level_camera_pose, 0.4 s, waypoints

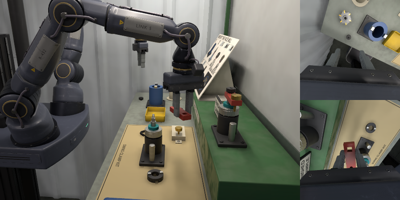R 98 264 691, 1 100 0, -93 0 -36, 28. L -47 236 1341, 0 100 0, 30 0 -95, 53. Base. Camera 442, 0 31 95, 100 0 0
R524566423501600500407500464028 L488559585500600500530500405053 B500500500

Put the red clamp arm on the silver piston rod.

R519565425500600499446500416000
